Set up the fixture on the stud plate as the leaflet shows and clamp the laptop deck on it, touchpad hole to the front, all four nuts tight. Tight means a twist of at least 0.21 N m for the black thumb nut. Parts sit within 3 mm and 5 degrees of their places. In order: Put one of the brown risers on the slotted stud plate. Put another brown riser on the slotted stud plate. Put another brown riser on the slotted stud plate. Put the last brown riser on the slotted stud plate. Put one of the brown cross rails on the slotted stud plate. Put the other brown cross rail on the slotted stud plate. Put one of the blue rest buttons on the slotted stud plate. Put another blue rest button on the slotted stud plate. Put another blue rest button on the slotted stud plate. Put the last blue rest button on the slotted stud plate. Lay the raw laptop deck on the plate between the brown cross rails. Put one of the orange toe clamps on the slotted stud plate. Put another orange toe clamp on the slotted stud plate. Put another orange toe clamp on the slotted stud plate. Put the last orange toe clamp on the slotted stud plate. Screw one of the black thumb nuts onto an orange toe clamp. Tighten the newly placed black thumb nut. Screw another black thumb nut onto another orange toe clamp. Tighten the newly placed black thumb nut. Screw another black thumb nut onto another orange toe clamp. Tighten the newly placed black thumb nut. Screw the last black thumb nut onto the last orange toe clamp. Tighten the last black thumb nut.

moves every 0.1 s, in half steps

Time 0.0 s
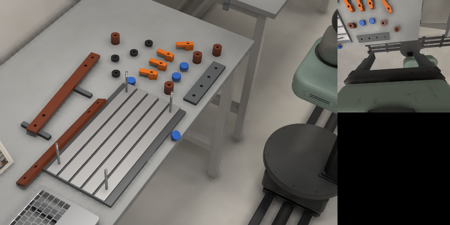C547 R568774639500600500551500586110e656711657

hold
B500502500
B500507500
B500514500
B500521500
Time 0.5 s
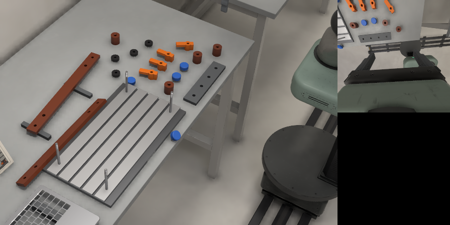C547 R566774636500600500552500586110e655711654

B499528500
B499535500
B500540500
B500546500
B499551500
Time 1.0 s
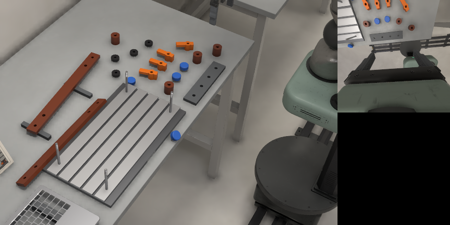C547 R555774617500600500552500586110e645711637

B499555500
B500559500
B499563499
B499566499
B499568500
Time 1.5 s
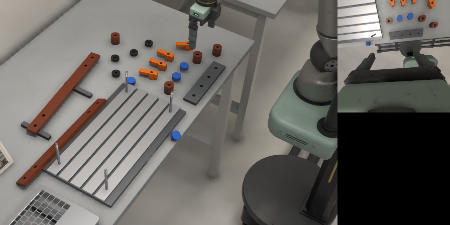C547 R537774587500600500552500586110e628711608

B499570500
B499571500
B499570500
B499569500
B499568500
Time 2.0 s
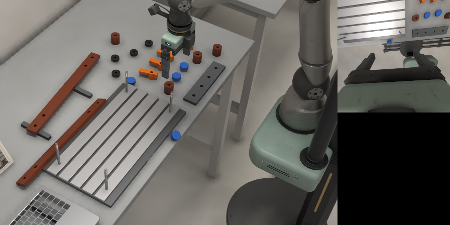C547 R517774553500600500552500586110e608711574

B500567500
B499565500
B499561500
B499556500
B499552499
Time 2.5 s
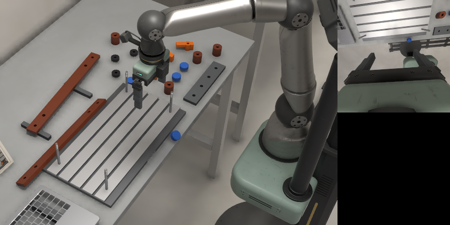C547 R500774524500600500552500586110e590711544

B500547499
B499542500
B499536500
B500530500
B500523500
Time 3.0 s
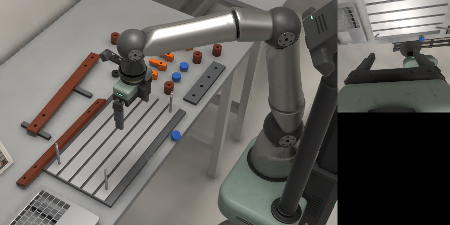C547 R489774506500600500552500586110e579711525

B500517500
B500510500
hold
hold
hold
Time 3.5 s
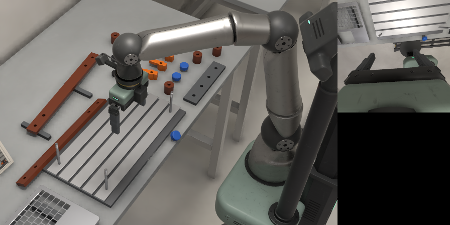C547 R488774503500600500552500586110e577711521

hold
R507504514500504500500
R515510531500508500500
R527518554500516500500
R538526576500522500460
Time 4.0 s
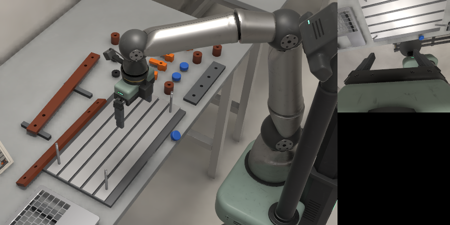C547 R492777512500600500559500580110e581711522

R548532595500526500460
R552536604500530500460
R553538608500532500478
R555536609500532500500
R555536609500530498500
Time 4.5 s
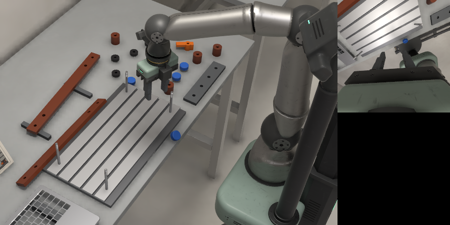C547 R507787542499600499580501560048e593709525

R553536608500530498500
R553536608502530500500
R555536607502530500500
R555538607500530498500
R553538608500532498500
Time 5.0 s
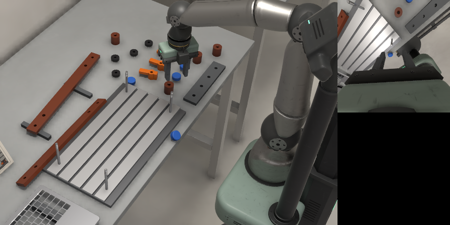C547 R522798572500600499594500534048e595709526

R553536608502532500500
R553536608502530500500
R553538608500530500500
R553538608500530500500
R553536608502530499500
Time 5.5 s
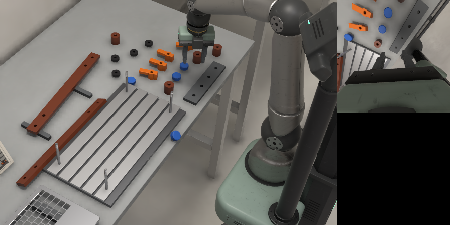C547 R537808602500600499600500505048e586710534

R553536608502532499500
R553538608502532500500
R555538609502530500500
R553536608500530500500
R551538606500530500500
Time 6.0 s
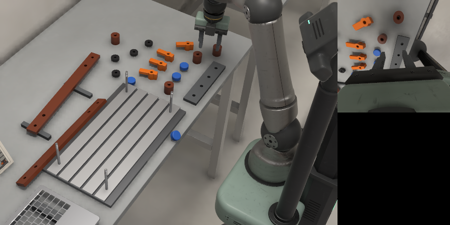C547 R553818632500600499597500475048e572717552

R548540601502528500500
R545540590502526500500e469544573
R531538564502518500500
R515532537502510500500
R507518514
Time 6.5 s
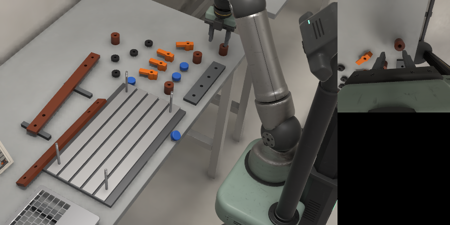C547 R562828650500600500591500458048e565727570

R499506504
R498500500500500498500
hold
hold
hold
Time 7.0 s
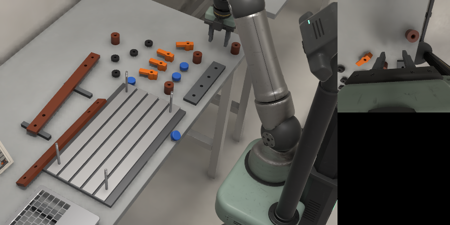C547 R562829650500600500591500458048e565728570

R500490500
R504480501500502500500
R526478505500510500500
R549484509500518502500
R567500513500522502500
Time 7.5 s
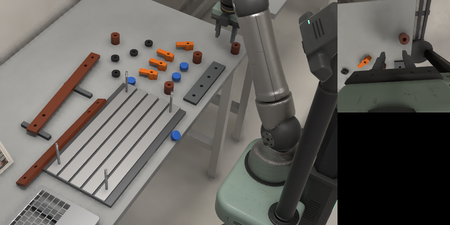C547 R569824651500600500586500450048e567727570

R569516512500524500500
R549526509500518500500
R526526505500510500500
R510518502
hold
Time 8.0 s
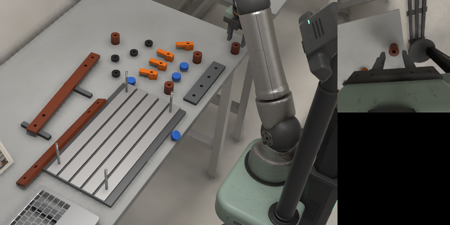C547 R579830653500600500580500440048e570728574

R500500500
hold
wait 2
R500512500
R501526502
R501534502
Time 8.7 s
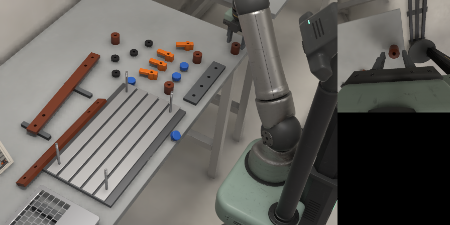C547 R579834653500600500580500440048e569729575

R502534500
R502522500
R500508500
hold
R500500500500500500478
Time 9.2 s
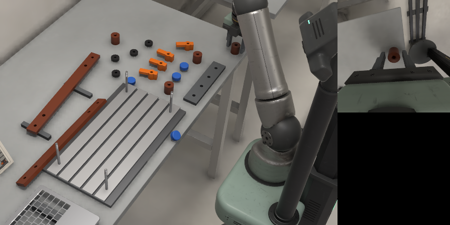C547 R579838653500600500580500440048e569731577

hold
hold
hold
R500498500
R498484500500500500492
R493470494500498500500
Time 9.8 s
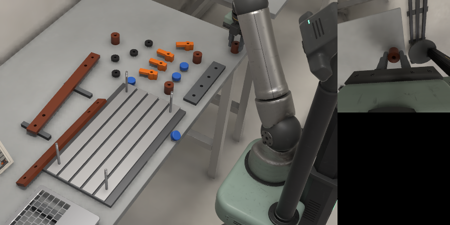C547 R579835653500600500580500440031e569731577

R479462470500490500500
R461458443500482500500
R449460425500476500500
R442468419498474500500
R443472417498474500500
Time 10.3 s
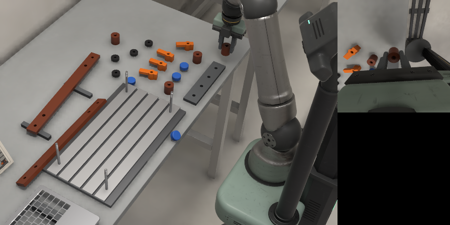C547 R566825636500600500590500457031e571721560

R443474417500474500500
R443474417500472500500
R441472417498472500500
R441472417498474500500
R442472419500474500500
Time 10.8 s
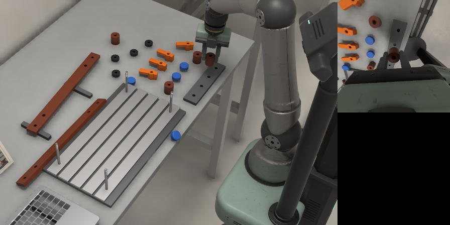C547 R550818613500600500598500482031e579713542

R441472417500474500500
R441472417498474500500
R441474417498474500500
R443474417500472500500
R443472417500472500500
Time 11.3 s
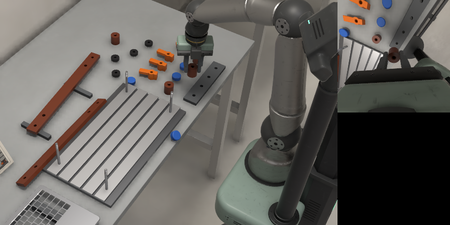C547 R533810589500600501600500508031e588710532

R440474419498474500500
R440478419498474501500
R446482422500476502500
R459494442500482500500
R472508464498488500500
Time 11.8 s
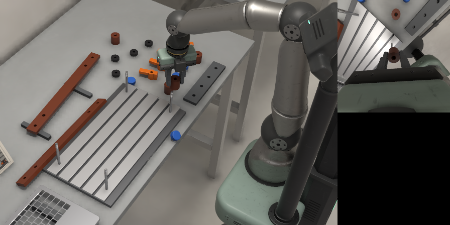C547 R519806570500600501596500529031e590709528

R486510482
R498504493500498500500
R500502500
hold
hold
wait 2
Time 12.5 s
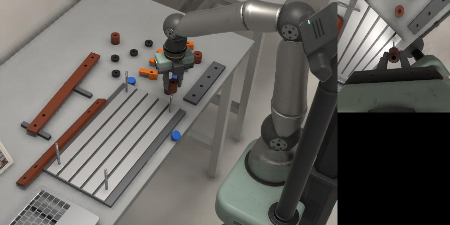C547 R518807569500600500595500531031e589710528

R500508500
R500516500
R500524500
R500534500
R500552500
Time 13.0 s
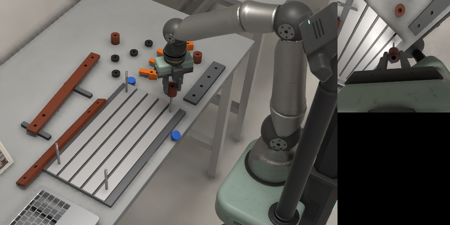C547 R518812569500600500595500531031e586710529

R500566500
R502572500
R500568500
R500552500500500502500
R500532500
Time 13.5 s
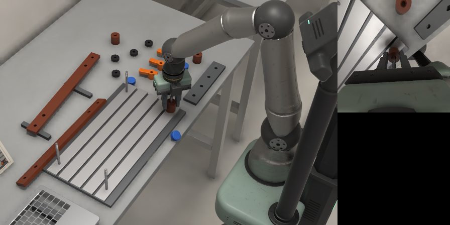C547 R518830569500600500595500531031e576712532

R500514500
hold
hold
hold
R500500500500500500517
hold
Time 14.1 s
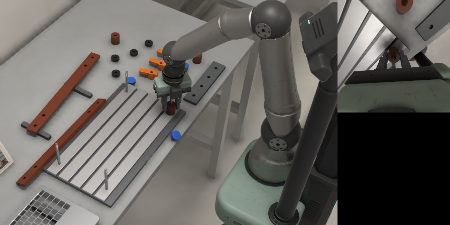C547 R518833569500600500595500531046e574712533

hold
hold
R500492500
R500478500
R502454500
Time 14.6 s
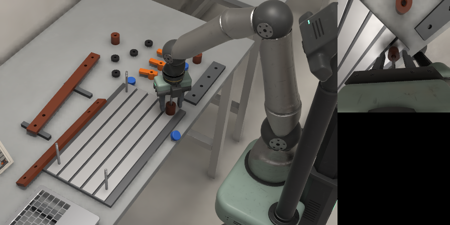C547 R518830569500600500595500531048e576712532

R501428504
R505412514500504500500
R510408527500506500500
R518430550500510498500
R524466574500516498500
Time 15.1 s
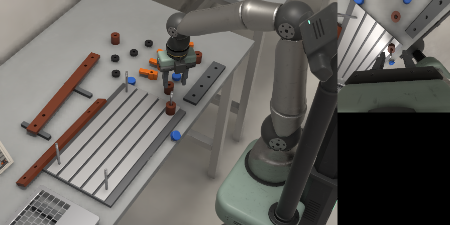C547 R521809575500600500597500526048e588710529

R529498590500520500500
R533520595500522500500
R534530593500522500500
R532532593500520500500
R532532593502520500500
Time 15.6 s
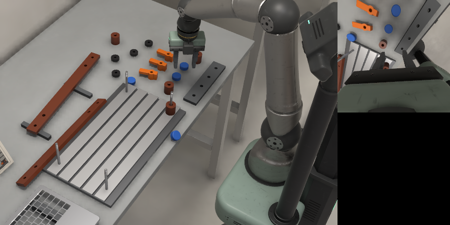C547 R530813601500600500600500507048e579712538

R532532595502520500500
R532530593500520500500e450524549
R532530593500520500500
R531534590502520500500
R531536588502520500500
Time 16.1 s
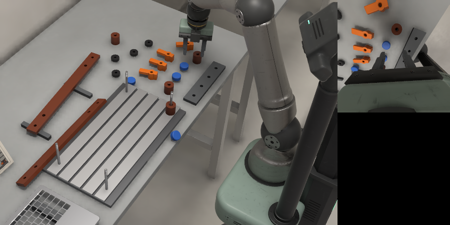C547 R539822627500600500599500487048e566719553

R525536572502516500500
R517536548502510500500
R508526525502506500500
R502512509
hold
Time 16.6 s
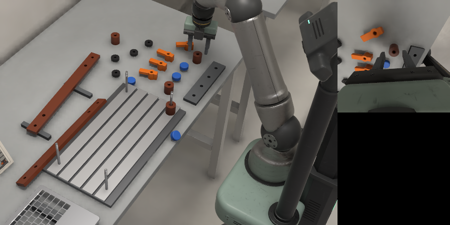C547 R543830638499600500598501478048e562725562

hold
R500500500
hold
hold
R500512500
R500526500
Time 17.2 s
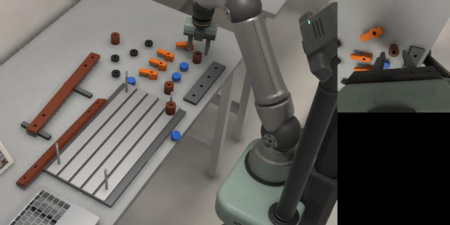C547 R543832638499600501598501478048e561725563

R500534502
R500534500
R500522500
hold
R502500500500500498500
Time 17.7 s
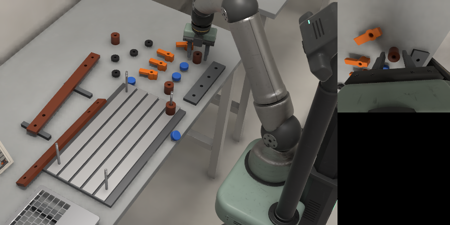C547 R543837638500600501598501478048e560727565

R500500500500500498478
hold
hold
hold
R500498500
R500486500500500500492
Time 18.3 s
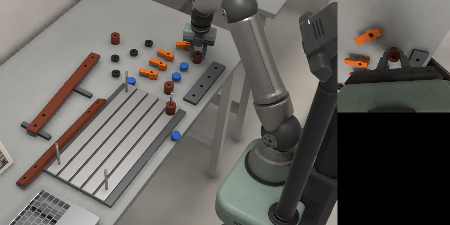C547 R543837638500600501598500478032e559727565

R495470497
R472458479500494500500
R449454458498486500500
R433456446498482500500
R426462442500482500500
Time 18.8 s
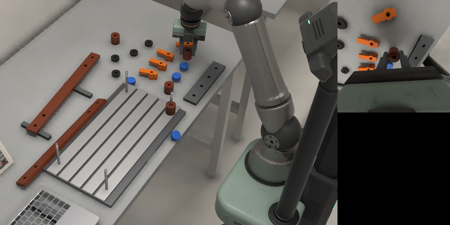C547 R533826631500600500599500487032e561723557

R425464439500482500500
R425464439500482500500
R425466439498480500500
R423466439498480500500
R422464441500482502500
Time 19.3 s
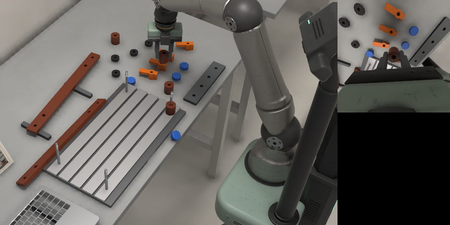C547 R509816612500600500600500507032e560720547

R423464439500482502500
R425466439500480500500
R424468441500480500500
R424470441500482500500
R428474442498482500500
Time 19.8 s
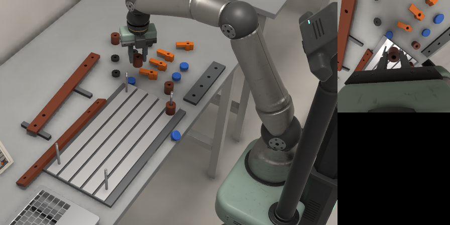C547 R488806596500600500597500525032e556720541

R445490457500486500500
R464506472500490502500
R483508487
R495504497
hold
hold
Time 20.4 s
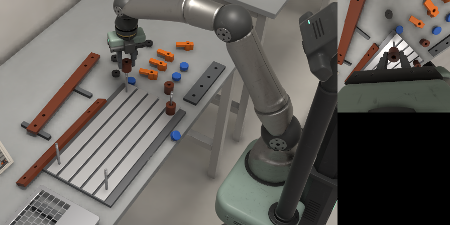C547 R481807590500600500595500531032e552722540

hold
R500508500
R502516500
R502524500
R500532500
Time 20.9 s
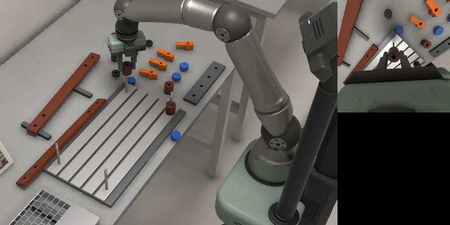C547 R482811590500600500595500531032e552723541

R500552500
R500568500
R500574500
R500570500
R502552500
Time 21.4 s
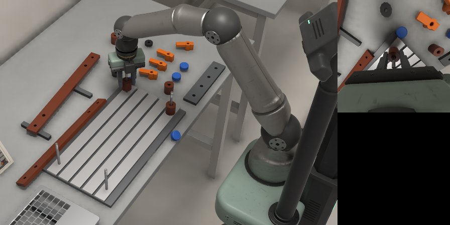C547 R482829590500600500595500531032e546727543

R502532500
R500514500
R500504500
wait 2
R500500500500500500517
hold
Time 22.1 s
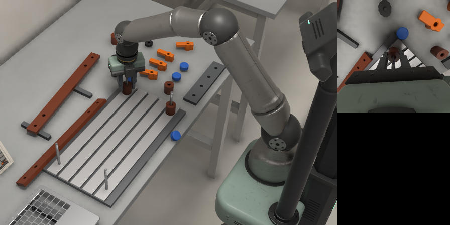C547 R482832590500600500595500531032e544728544

hold
hold
R500492500
R500478500
R498458508
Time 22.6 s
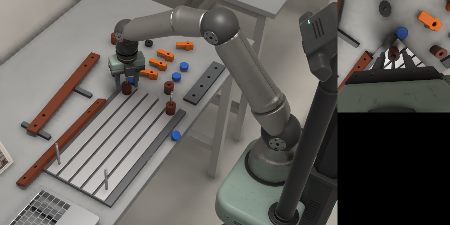C547 R482830590500600500595500530049e545727543

R495436521504500501500
R492438546506498501500
R486460571510496502500
R481488592511496505500
R478504595513496505500
